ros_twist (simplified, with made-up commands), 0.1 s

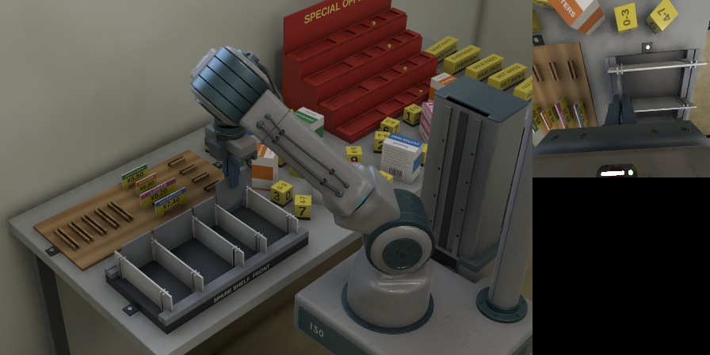R 40 -436 104, 0 0 -100, 1 100 0, 3. Base. Camera 965 611 1115, -57 -58 -58, -72 70 0

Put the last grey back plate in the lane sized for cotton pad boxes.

twist: {linear: {x: 0.000, y: 0.000, z: -0.025}, angular: {x: 0.00, y: 0.00, z: 0.00}}
gripper: {position: 0.000}
cmd_vel: {linear: {x: 0.000, y: 0.000}, angular: {z: 0.00}}
